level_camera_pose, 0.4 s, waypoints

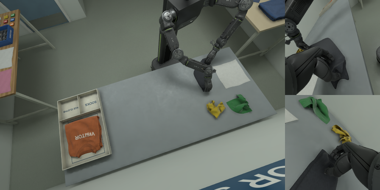R 537 1168 498, 0 100 0, 27 0 -96, 41, tips 13 12 105, 18 66 105, 3 65 106, -11 66 103, -24 68 92. L 595 1165 816, 0 100 0, 64 0 77, 43, tips 12 -12 105, 18 -68 105, 4 -68 105, -11 -66 103, -24 -68 92. Base. Camera 1187, -6 93 35, 100 7 0
R634792375500600500527500404041t500500500i500500500m500500500r500500500l500500500 L649791454500600500564500577043t500500500i500500500m500500500r500500500l500500500 B500500500

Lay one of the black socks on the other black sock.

R635791373500600500527500404046t500498500i500503500m500503499r501503499l501503500 L650791455500600500564500577047t500503500i500499500m500499500r500497500l501498499
